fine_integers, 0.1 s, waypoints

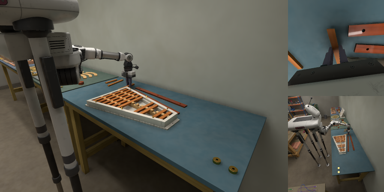R 795 192 31, 0 0 -100, 7 -100 0, 18. Base. Camera -69 -745 468, 69 61 -39, 67 -75 -1
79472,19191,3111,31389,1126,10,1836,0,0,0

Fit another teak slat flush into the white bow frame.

78725,18526,7111,31393,981,-6,0,-7,-18,-1
